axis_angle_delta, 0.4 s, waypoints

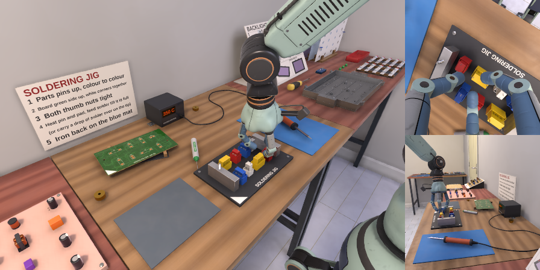R 297 7 894, -1 -27 -96, 9 96 -27, 28, tips 0 -22 147, 19 11 147, -19 11 146. Base. Camera 81 491 1269, 55 -62 -56, -76 -65 -2

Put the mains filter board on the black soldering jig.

position: 0.1 -0.1 1.9; rotation: 1.00 -0.03 -0.03 15.7; thumb: 0.0 0.0 0.0; index: -0.1 0.0 0.0; middle: 0.0 0.0 0.0
base: 0.0 0.0 0.0
